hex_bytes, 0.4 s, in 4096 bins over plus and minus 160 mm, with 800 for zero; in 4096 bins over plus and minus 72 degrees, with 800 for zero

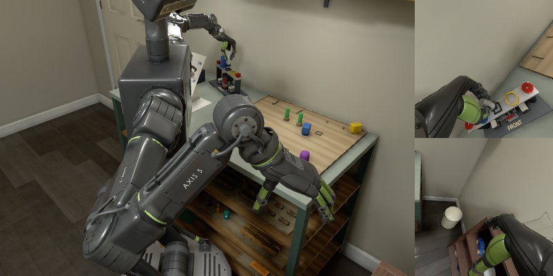R 147 442 438, 0 100 0, 100 0 -1, 96, tips 15 -12 123, 21 106 124, 4 106 125, -13 107 122, -28 104 102. L 106 609 1709, 0 100 -1, -90 0 -44, 11, tips 15 -33 124, 24 -59 125, 6 -60 125, -10 -43 55, -22 -42 51. Base. Camera 801, -1 55 84, 100 1 0

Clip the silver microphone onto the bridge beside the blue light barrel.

7FE7FC8008008008000008008008008008008008008008008008008008008008008118218AE8177F2800FFF7FA8508207FE7E38147FD7E7807800800800800800800800800800
